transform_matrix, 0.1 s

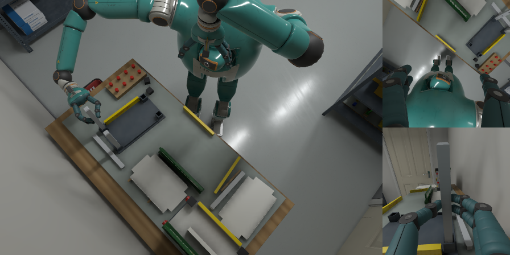R 457 -442 144, 64 77 0, 77 -64 -1, 12, tips 0 -14 145, 12 15 147, -12 15 147. L 302 -40 419, 0 0 -100, 0 -100 0, 126, tips 0 75 145, 12 -74 147, -12 -74 147. Base. Camera 774 -14 1092, -34 -4 -94, -16 99 1
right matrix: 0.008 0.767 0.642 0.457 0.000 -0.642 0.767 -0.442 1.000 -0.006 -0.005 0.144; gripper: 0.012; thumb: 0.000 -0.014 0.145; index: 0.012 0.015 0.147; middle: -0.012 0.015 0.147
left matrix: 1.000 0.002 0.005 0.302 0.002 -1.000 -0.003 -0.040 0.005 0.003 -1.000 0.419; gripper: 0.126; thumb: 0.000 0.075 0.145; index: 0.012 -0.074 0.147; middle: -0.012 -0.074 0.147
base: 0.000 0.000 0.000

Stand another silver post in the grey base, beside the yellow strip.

right matrix: 0.008 0.767 0.642 0.457 -0.001 -0.642 0.767 -0.442 1.000 -0.006 -0.005 0.139; gripper: 0.000; thumb: 0.000 0.007 0.134; index: 0.012 -0.003 0.139; middle: -0.012 -0.001 0.140
